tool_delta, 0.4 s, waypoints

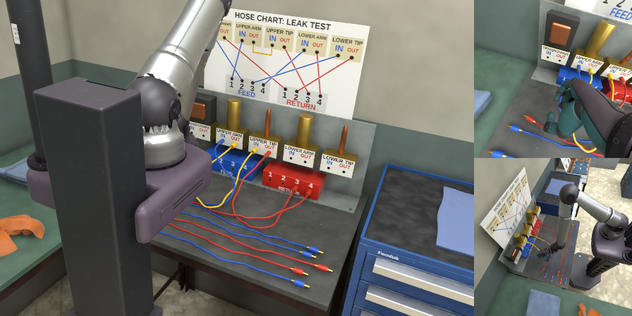R -179 656 1241, -36 91 19, 53 3 85, 14, tips 17 26 106, 17 68 108, 6 44 74, -10 40 66, -21 39 59. Base. Camera 802, 2 47 88, 100 -5 0

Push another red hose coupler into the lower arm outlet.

R476495601501504510501t500500500i500500500m500500499r500500499l500500499 B500500500
